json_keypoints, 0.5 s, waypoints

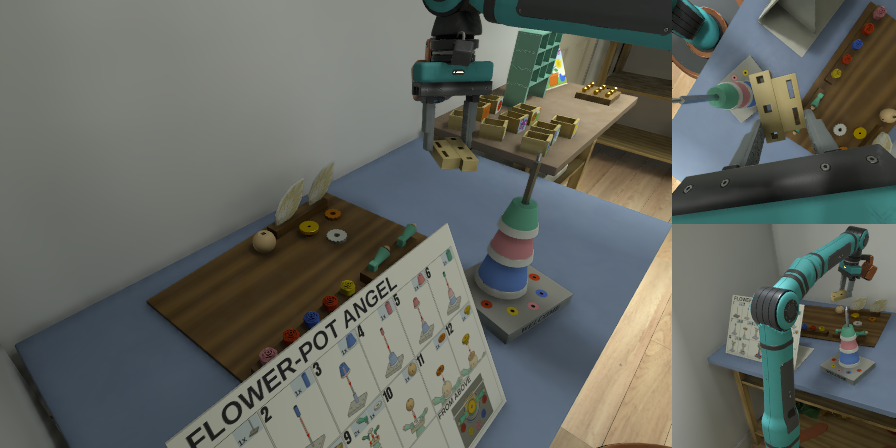R 652 36 291, -20 16 -97, 59 81 1, 52. Base. Camera 309 607 586, 59 -56 -58, -68 -73 1
{"arm": {"points": [676.8, 17.2, 406.9, 631.1, 7.4, 290.7, 673.5, 65.1, 291.2]}, "base": [0.0, 0.0, 0.000]}

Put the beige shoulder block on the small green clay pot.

{"arm": {"points": [595.4, -55.7, 436.2, 554.8, -35.4, 320.4, 617.7, -15.9, 320.4]}}
